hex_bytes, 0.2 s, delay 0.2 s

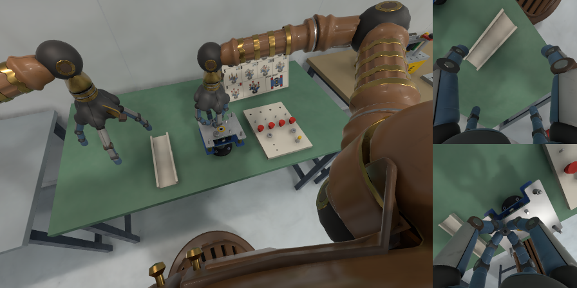R -17 591 514, -1 100 0, 44 1 -90, 19, tips 0 -19 177, 19 0 177, 1 20 177, -20 0 177. L -353 524 390, 0 100 0, 30 0 -95, 195, tips 0 110 179, 110 0 179, 0 -110 179, -109 0 179. Camera 768, 0 83 55, 100 0 0

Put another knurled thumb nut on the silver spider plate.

7FE80182E800800800FA58007B88398687FF8437F886784D79A80284D800800800800800800000800800800800800800800800800800800800
